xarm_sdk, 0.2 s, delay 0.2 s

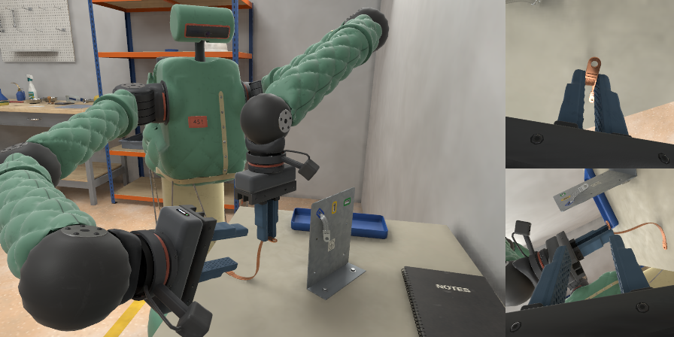R 950 -218 172, -43 86 -28, -1 -31 -95, 40. L 825 -103 115, 4 1 -100, 31 -95 0, 11. Camera 1348 -365 409, -88 39 -28, 41 91 0
right.set_servo_cartesian([950.5, -218.2, 172.3, -106.3, 8.2, 24.3])
right.set_gripper_position(311)
left.set_servo_cartesian([825.4, -103.0, 114.5, 179.8, -2.1, 18.0])
left.set_gripper_position(86)

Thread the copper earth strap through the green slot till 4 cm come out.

right.set_servo_cartesian([947.0, -123.3, 159.8, -101.5, 6.8, 32.2])
left.set_servo_cartesian([792.9, -33.2, 145.5, 179.7, -2.9, 18.1])
left.set_gripper_position(63)
